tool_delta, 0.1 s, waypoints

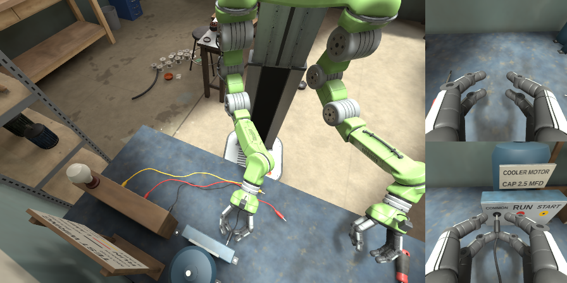R 43 718 99, -39 51 -77, -89 0 45, 28, tips 18 -22 147, 18 22 147, -18 11 143, -18 -8 142. L 446 685 45, -44 58 -69, -84 0 54, 35, tips 18 26 147, 18 -26 147, -18 -26 146, -18 26 146. Base. Camera 1594, -3 84 55, 100 3 0

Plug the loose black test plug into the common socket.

R500500508500500500499t500500500i500500500m500482490r500518490 L500500500501500499501t500500500i500500500m500500500r500500500 B500500500
